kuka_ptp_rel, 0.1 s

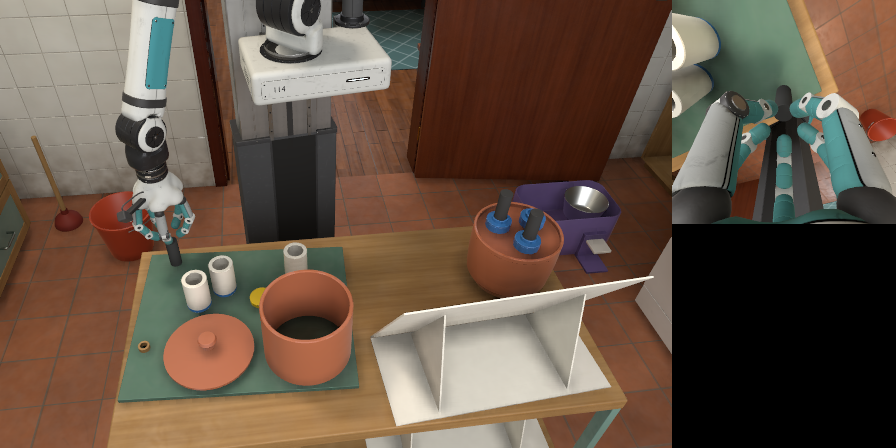R joints 51 37 120 1 23 131, 335 -342 110, 0 0 -100, -100 6 0, 33, tips 0 -25 146, 23 -7 146, 14 20 146, -14 20 146, -23 -7 146. Torso joints 855. Base. Camera 1265 -246 922, -71 21 -67, 28 96 1

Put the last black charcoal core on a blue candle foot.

PTP_REL {A1 -0.12, A2 1.70, A3 -0.59, A4 0.03, A5 -1.11, A6 0.09}
GRIP(33.0)
